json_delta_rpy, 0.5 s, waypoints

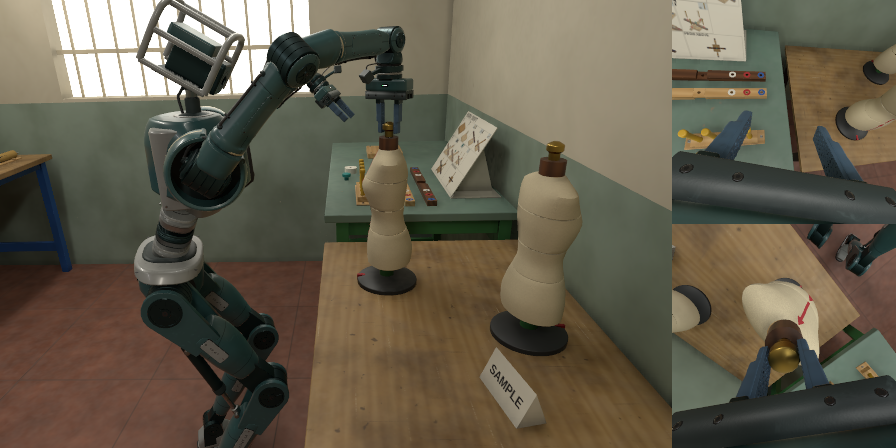R 509 -144 439, 1 -1 -100, -69 73 -1, 33. L 516 288 409, 61 -36 -71, -50 -87 1, 76. Base. Camera 92 -1274 651, 22 90 -37, 97 -24 -2

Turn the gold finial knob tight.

{"right": {"position": {"x": -0.9, "y": 0.2, "z": 0.0}, "rotation": {"roll": 0.0, "pitch": 0.0, "yaw": -0.1}, "grip": 0.00}, "left": {"position": {"x": -0.6, "y": 0.4, "z": 0.2}}}
